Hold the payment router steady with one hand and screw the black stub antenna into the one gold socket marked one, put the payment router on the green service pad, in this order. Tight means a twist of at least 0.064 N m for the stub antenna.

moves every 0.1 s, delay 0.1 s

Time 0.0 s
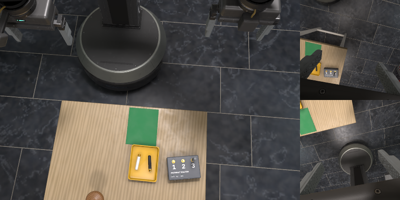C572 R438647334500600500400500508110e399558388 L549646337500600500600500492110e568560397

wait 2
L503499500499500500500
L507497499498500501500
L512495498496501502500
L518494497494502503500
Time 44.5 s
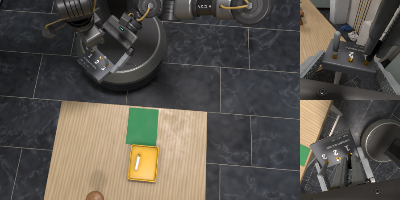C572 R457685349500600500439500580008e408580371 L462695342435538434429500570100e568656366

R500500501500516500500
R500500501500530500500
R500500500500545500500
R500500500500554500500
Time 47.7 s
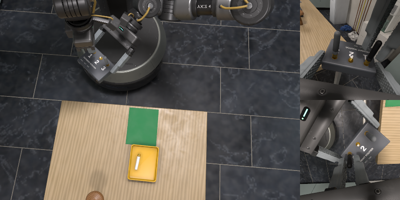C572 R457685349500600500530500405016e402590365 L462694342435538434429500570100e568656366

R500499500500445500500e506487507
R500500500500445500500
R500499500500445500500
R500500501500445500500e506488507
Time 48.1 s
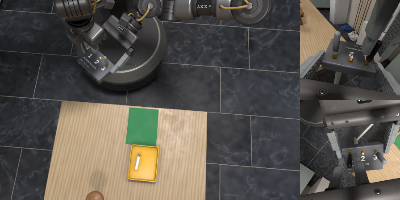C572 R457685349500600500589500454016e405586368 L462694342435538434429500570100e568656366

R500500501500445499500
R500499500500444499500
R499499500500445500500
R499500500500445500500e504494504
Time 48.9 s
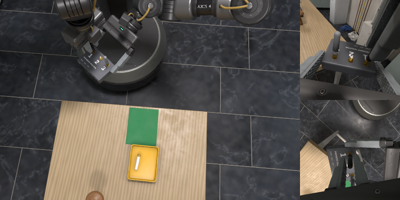C572 R457685349500600500535500594016e408580371 L462694342435538434429500570100e568656366

R500499500500445499500e497502498
R500499500500445500500
R500500501500446500500e498502499
R500500501500455500500
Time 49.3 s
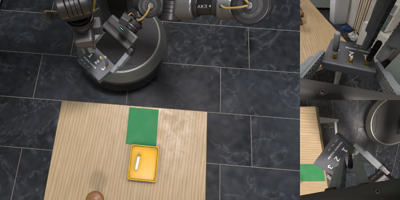C572 R457685349500600500458500591016e408580371 L462694342435538434429500570100e568656366

R500500500501476500500
hold
hold
hold
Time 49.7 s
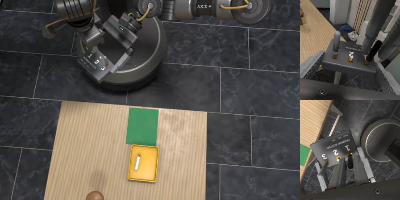C572 R457685349500600501440499580016e408580372 L462694342435538434429500570100e568656366

R499500501500500500484
hold
hold
hold
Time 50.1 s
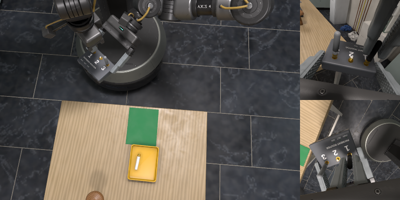C572 R457685349500600501439499580009e408580371 L462694342435538434429500570100e568656366

hold
hold
R500500500500505500500
R500500500500516500500
R500500500500530500500
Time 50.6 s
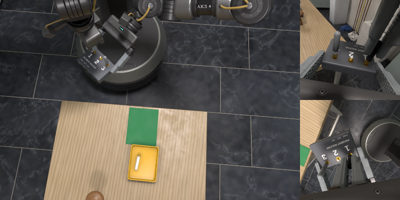C572 R457685349500600500447500585008e408581371 L462694342435538434429500570100e568656365

R500500500500545500500
R500500500500554500500
R500500500500556500500
R500500500500558500500
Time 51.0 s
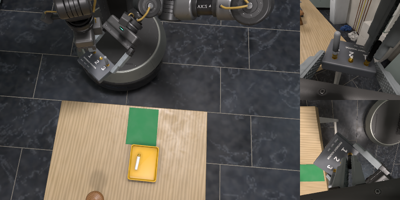C572 R457685349500600501516499599008e404586368 L462694342435538434429500570100e568656366

R500500500500557501500
R500500500500557501500
R500500500500558500500
R500500500499558500500e496510495
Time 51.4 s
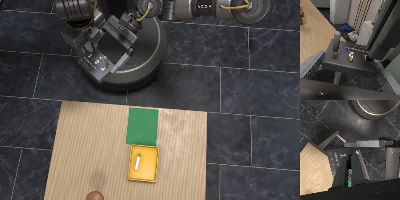C572 R457685349500600501578500563008e402592365 L462694342435538434429500570100e568656365

R499500500500557500500
R500499500500557501500
R500500500500558501500e500505498
R500500500500558500500e500500500
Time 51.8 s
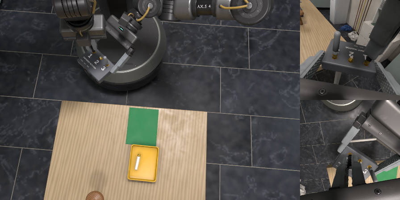C572 R457685349500600501599500485008e401595363 L462694342435538434429500570100e568656365

R499500500500558500500e500497501
R499499501500558501500e501499501
R499499500500558501500e501501500
R500500500500558501500e501500500
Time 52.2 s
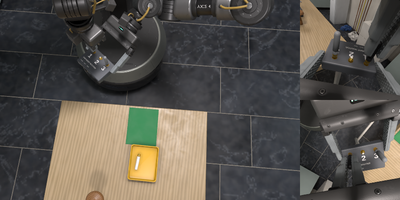C572 R457685349500600500555500417008e401595363 L461694342435538434429500570100e568656365

R499500500500557501500e501499500
R499500500500557501500e501497501
R499500501500558501500
R499499501500548501515e501500500
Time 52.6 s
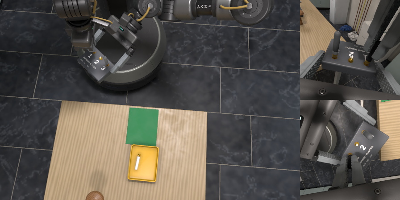C572 R457685349500600500466500406008e401595363 L461694342435538434429500570100e568656366

R499499500500525500508
hold
R500500501
hold
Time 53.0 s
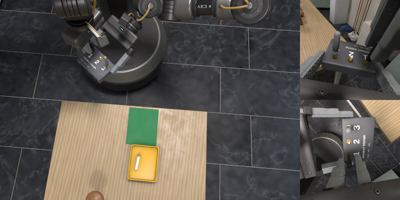C572 R457685349500600500446500416016e401595363 L462695342435538434429500570100e568656366

hold
R500500500500490500500
R500500500500469500500
R500500501500452500500e504489505
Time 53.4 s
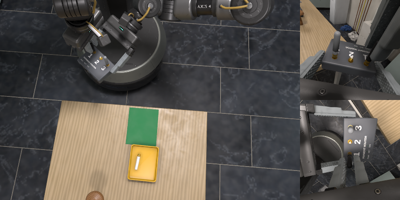C572 R457685349500600500472500404016e401594363 L462695342435538434429500570100e568656366

R500500501500447500500
R500499500500446500500
R500499500500445500500e506486507
R500499500500445500500
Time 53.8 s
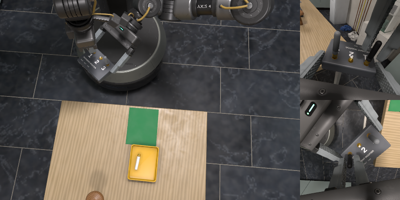C572 R457685349500600500548500412016e403589366 L462695342435538434429500570100e568656366

R500500501500445500500
R500500501500445500500
R500500500500445500500e507487508
R500499500500445499500
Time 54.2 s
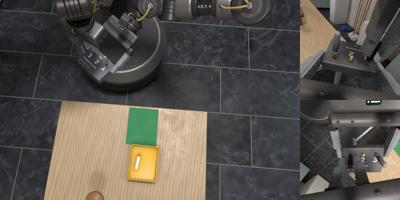C572 R457685349500600500596500473016e406584369 L462695342435538434429500570100e568656366

R500499500500445499500
R500499500500445500500
R500500500500445500500e504495503
R500500501500445500500e499501499
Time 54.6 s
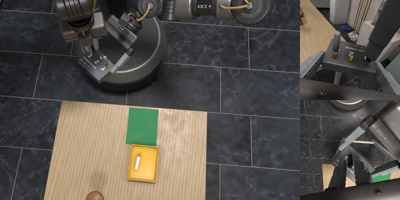C572 R457685349500600500591500541016e408581371 L462694342435538434429500570100e568656366

R500500500500445500500
R499500500500445500500e500500500
R500500500500446500500
R500500501500446499500e498501499
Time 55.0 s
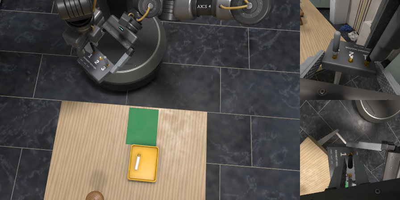C572 R457685349500600500526500597016e408580371 L462694342435538434429500570100e568656366

R500500501500445500500e499500500
R499499500500445500500e498503498
R500499500500445500500
R500500500500455500500e500500500
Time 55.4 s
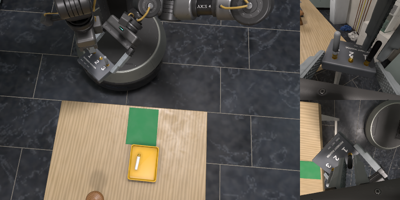C572 R457685349500600500458500591016e408580371 L462695342435538434429500570100e568656366

R500500501500475500500
hold
hold
R500500500500501500484
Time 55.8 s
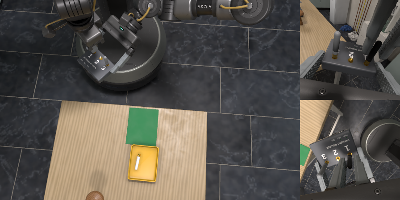C572 R457685349500600500439500579016e408581371 L462694342435538434429500570100e568656366

R500500500
hold
hold
R500500500500501500500
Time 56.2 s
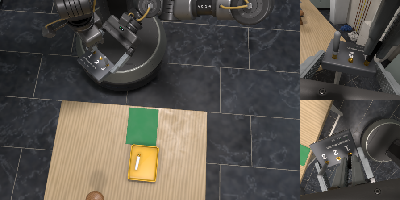C572 R457685349500600500440500580008e408581371 L462694342435538434429500570100e568656366

R500500500500510500500
R500500500500522500500
R500500500500538500500
R499500500500550500500
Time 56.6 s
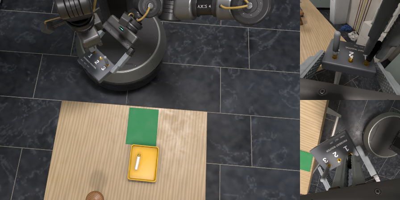C572 R457685349500600500475500597008e406583370 L462694342435538434429500570100e568656366

R499500500500556500500
R499500500500558500500
R500500500500558500500
R500500500500557501500e497510495
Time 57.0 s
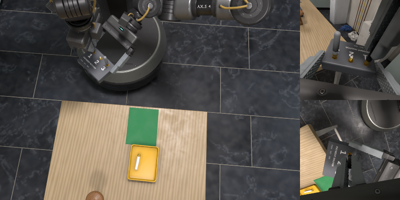C572 R457685349500600500555500584008e403588366 L462695342435538434429500570100e568656365

R500500500500557501500
R500500501500558500500
R500500501500558500500
R499500500500558501500
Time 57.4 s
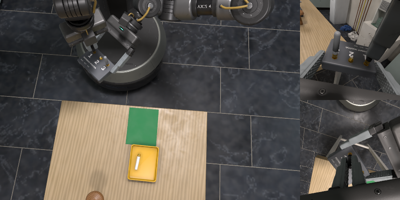C572 R457685349500600500596500526008e401593364 L462694342435538434429500570100e568656365

R500500500500558501500e499508497
R500500500500558500500e500500500
R500500500500557500500e500499500
R499499501500557501500e502497501
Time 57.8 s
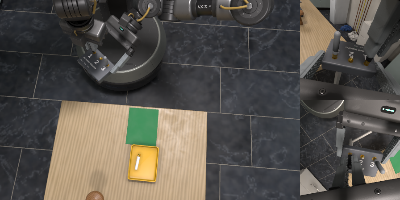C572 R457685349500600500578500438008e401595363 L462694342435538434429500570100e568656366

R499500500500558501500
R499500500500557501500e501499501
R499500500500558500500e501499501
R500499500500558501500e502496502
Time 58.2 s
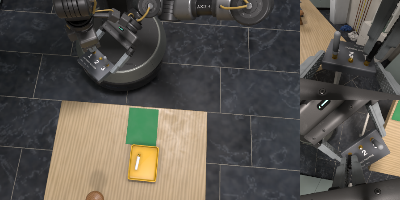C572 R457685349500600500518500402008e401595363 L461695342435538434429500570100e568656365

R500500501500558501500e501500500
R499500501500555501514e500502499
R499500500500537500508
Re501498501
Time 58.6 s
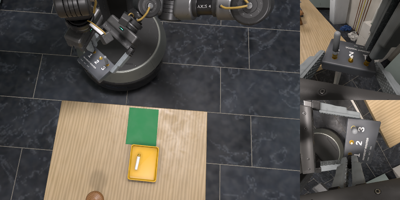C572 R457685349500600500448500415012e401596363 L462695342435538434429500570100e568656366

hold
R501499501500497500500
R501500501500480500500
R500500501500460500500
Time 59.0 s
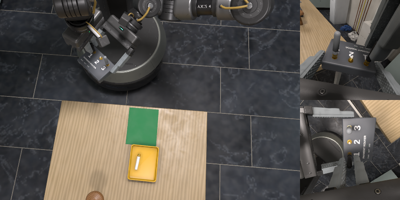C572 R457685349500600500455500411016e401594364 L462694342435538434429500570100e568656366

R500500500500449500500
R499499500500446500500e505487506
R500499501500446500500
R500499501500446500500
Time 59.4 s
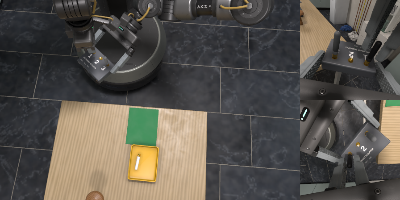C572 R457685349500600500538500407016e403590366 L462694342435538434429500570100e568656366

R500500501500446500500
R500500500500445500500e506487507
R500500500500446500500
R500499500500446500500
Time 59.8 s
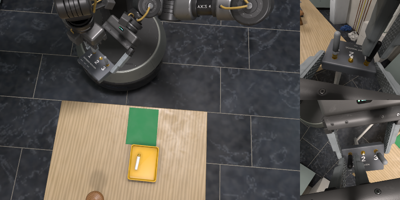C572 R457685349500600500588500453016e405585368 L462694342435538434429500570100e568656366

R500500500500446499500e506487508
R499500500500446499500
R499500500500445500500e503494504
R500499501500446500500
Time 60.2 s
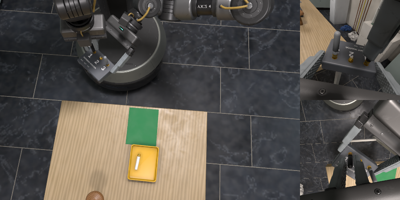C572 R457685349500600500593500537016e408581371 L462694342435538434429500570100e568656366

R500500500500445500500e500500500
R500500500500445500500
R500500500500446500500e498501499
R500499501500446500500e498501499
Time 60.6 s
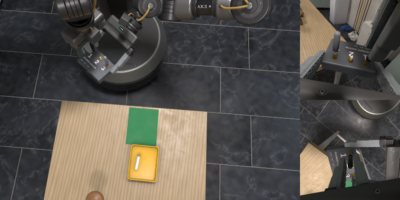C572 R457685349500600500548500588016e408580371 L462694342435538434429500570100e568656366

R500499500500445500500e497503498
R500500500500445500500
R500500500501446500500e499500500
R500500501501449500500
